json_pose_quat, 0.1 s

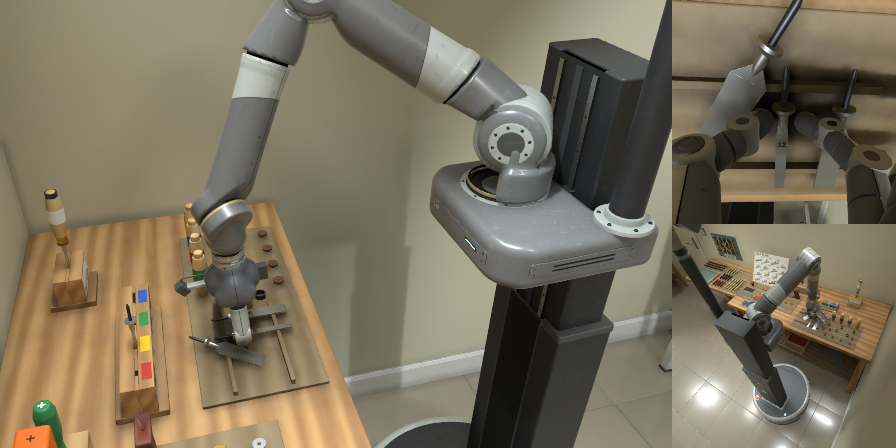R 515 -124 883, -5 -5 -100, -3 -100 5, 19, tips 0 -22 176, 30 123 158, 0 20 178, -30 122 159. Base. Camera 631 819 1721, -26 -80 -54, -95 31 1
{"arm": {"position": [0.515, -0.124, 0.883], "rotation": [0.025, 0.999, -0.014, -0.026], "gripper": 0.019, "thumb": [0.000, -0.022, 0.176], "index": [0.030, 0.123, 0.158], "middle": [0.000, 0.020, 0.178], "ring": [-0.030, 0.122, 0.159]}, "base": [0.000, 0.000, 0.000]}

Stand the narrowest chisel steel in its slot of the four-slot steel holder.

{"arm": {"position": [0.515, -0.125, 0.883], "gripper": 0.010, "thumb": [0.000, -0.018, 0.176], "index": [0.030, 0.124, 0.157], "middle": [0.000, 0.015, 0.177], "ring": [-0.030, 0.125, 0.156]}}
